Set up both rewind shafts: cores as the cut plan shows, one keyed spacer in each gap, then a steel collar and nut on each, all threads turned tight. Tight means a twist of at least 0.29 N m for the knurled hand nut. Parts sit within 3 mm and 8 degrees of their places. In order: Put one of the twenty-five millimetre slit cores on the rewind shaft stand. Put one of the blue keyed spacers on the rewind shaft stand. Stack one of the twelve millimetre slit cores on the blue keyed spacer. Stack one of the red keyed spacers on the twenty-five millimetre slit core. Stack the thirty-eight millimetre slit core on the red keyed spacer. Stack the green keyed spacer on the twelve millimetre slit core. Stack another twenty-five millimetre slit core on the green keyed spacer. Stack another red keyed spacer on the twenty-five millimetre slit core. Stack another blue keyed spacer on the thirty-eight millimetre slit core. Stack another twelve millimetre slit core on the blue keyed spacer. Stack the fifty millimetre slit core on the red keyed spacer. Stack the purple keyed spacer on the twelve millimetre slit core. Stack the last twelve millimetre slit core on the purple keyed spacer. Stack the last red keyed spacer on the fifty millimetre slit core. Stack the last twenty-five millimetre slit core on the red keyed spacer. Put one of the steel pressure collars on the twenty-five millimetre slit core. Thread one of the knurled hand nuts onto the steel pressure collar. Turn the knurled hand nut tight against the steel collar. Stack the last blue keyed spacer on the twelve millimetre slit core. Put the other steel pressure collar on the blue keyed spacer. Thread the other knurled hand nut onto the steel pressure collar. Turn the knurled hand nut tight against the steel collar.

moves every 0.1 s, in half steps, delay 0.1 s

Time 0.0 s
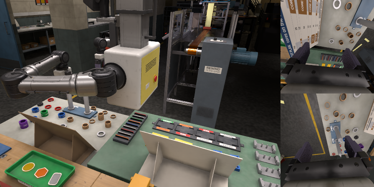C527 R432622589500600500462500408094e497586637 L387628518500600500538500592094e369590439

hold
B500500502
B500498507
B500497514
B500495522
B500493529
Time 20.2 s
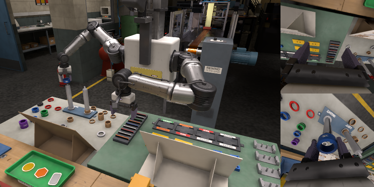C527 R357653602500600500594500533052e414560636 L483628439500600500409500542094e561590417

R502520497
R500508500
hold
hold
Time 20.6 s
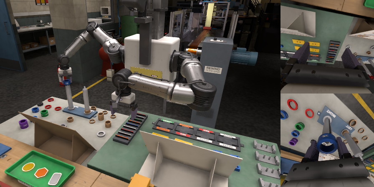C527 R357656602500600500593500536052e413561636 L483628439500600500409500542094e561590417

hold
R500504500
R500508500
R500510500
R500510500
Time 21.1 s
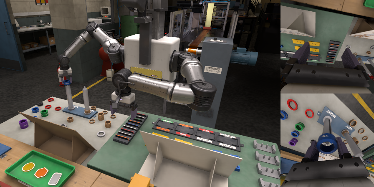C527 R357657602500600500593500536052e412561636 L483628439500600500409500542094e561590417

R500510500
R500510500
R500508500
R500508500e497508500
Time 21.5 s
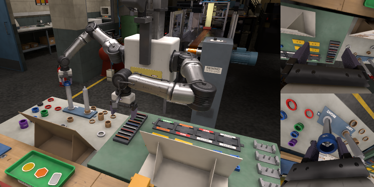C527 R357659602500600500593500536052e411562635 L483628439500600500409500542094e561590417

R499510502e496508499
R500510500e496508499
R500510500e496506499
R500510500502500501500e496506499
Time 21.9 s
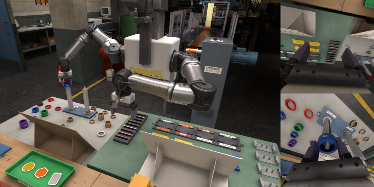C527 R357661602500600500594500535052e411563635 L483628439500600500409500542094e561590417

hold
hold
hold
hold
R498502499
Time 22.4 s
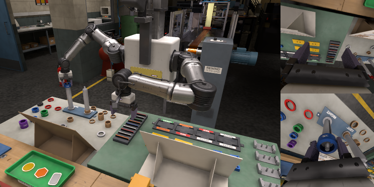C527 R357663602500600500594500535052e410564635 L483628439500600500409500542094e561590417

R498518499
R500534500500500500508
R500528500
R499510502502500501500
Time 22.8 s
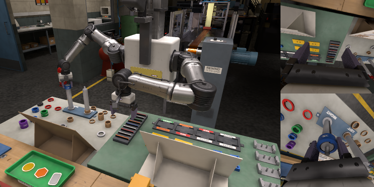C527 R357667602500600500594500535052e408566634 L483628439500600500409500542094e561590417

R498500503514500505500
R499498502526500509500
R499498502533500512500
R498498503535500513500
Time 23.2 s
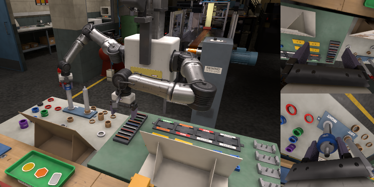C527 R357668602496599512594500535052e406564632 L483628438500600500409500542094e561590417

R498498503535500513500
R498498503535500513500
R498498503535500513500
R498500503533500512500
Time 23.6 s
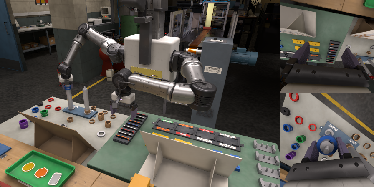C527 R357668603487592536593500536052e400562626 L483628438500600500409500542094e561590417

R498498503535500513500
R499498502535500513500
R497498500535500513500
R496498502535500513500e470530473
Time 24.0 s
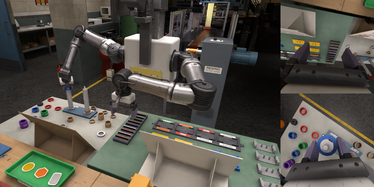C527 R357667603479580557593500535052e393565620 L483628439500600500409500542094e561590417

R498498503535500513500
R498498503535500513500
R498498503535500513500
R498498503535500513500
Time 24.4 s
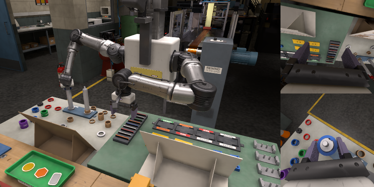C527 R356667603472561574594500535052e387571614 L483628438500600500409500542094e561590417

R498498503535500513500
R498498503531500512500
R498498503515500506500
R499502502498500499490
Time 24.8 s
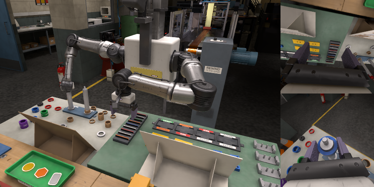C527 R356667603467541585593500536052e382578608 L483628438500600500409500542094e561590417

R499516502
R499536502
R499560502
R499574502
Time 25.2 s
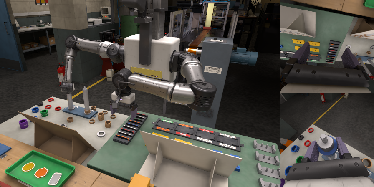C527 R356671603468543584594500535052e380580606 L483628439500600500409500542094e561590417

R499580502
R499582502
R499580502
R499580502
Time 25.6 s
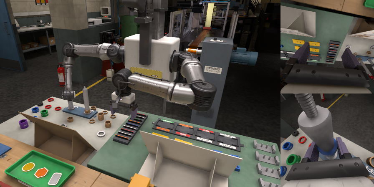C527 R356688603468543584594500535052e376591598 L483628438500600500409500542094e561590417

R499580502
R499578502
R499566502e498552462
R499550502
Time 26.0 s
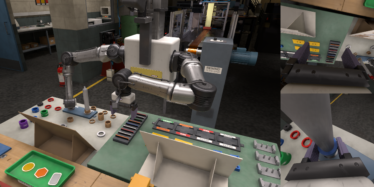C527 R356704603468543584594500535052e375604589 L483628438500600500409500542094e561590417

R497530500
R499518502498500499520
hold
R499504502
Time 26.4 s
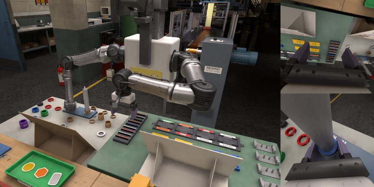C527 R356710603468543584594500535052e375611585 L483628438500600500409500542094e561590417

hold
hold
hold
hold
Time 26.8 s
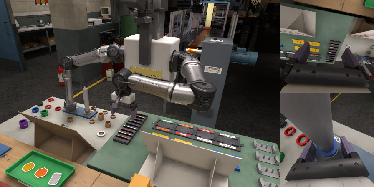C527 R356710604468544584594500535072e375611585 L483628439500600500409500542094e561590417

hold
R509486474
R519470447
R524460419500502500500
R526458407500508500500
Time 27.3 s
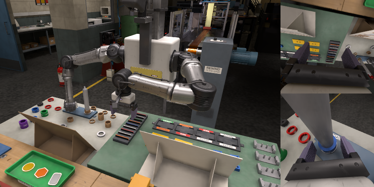C527 R358707599468544584594500535072e375609585 L483628439500600500409500542094e561590417

R514466396497522500500
R502478392494538498488
R496490390491550499500
R501496394491558499500
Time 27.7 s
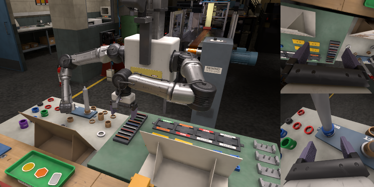C527 R361701579481546587598500522072e373609580 L483628439500600500409500542094e561590417

R517500409490562500500e498520449
R532500422489564502500
R546500437488566503500
R554500446488566503500
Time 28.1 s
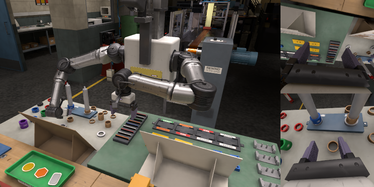C527 R364700559518552583598500479060e373613570 L483628438500600500409500542094e561590417

R563500454489566505500
R567500459491566506500
R571500467492566507500
R572500473491566509500
